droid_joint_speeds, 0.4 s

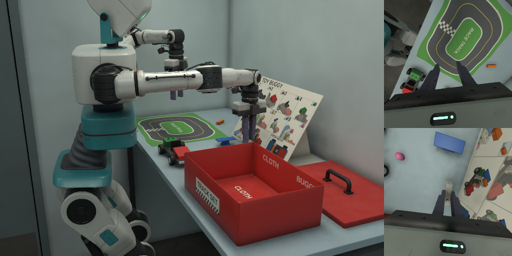R joints 93 4 -103 54 -80 82 -58, 573 -38 836, 0 0 -100, 96 28 0, 17. L joints 124 67 -107 127 -71 93 21, 339 271 966, 0 0 -100, 63 78 0, 54. Torso joints 303. Base. Camera 66 -1469 1375, 18 93 -30, 98 -19 -1

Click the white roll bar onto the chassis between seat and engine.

[0.20, 0.03, 0.11, 0.04, 0.08, 0.21, -0.20, 1.00, 0.00, 0.00, 0.00, 0.00, 0.00, 0.00, 0.00, 0.58, 0.000, 0.000, 0.000, 0.000]
